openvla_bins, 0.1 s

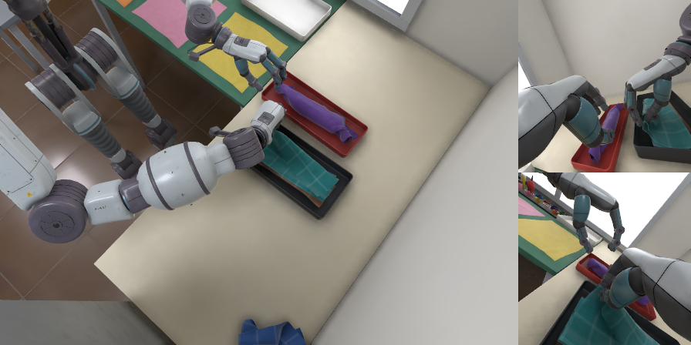R 34 -144 1085, 13 11 99, 52 -85 2, 0, tips 22 53 151, 30 71 154, 6 67 153. L 26 -264 1067, 46 63 63, -83 5 55, 44, tips 22 -26 153, 30 -90 155, 6 -91 154. Base. Camera 1047, 0 -34 -94

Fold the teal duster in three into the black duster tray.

129 127 130 134 131 127 0 128 128 128 128 128 128 128 128 128 128 128 128 128 128 128 95 128 128 128 128 128 128 128 128 128 128 128 128
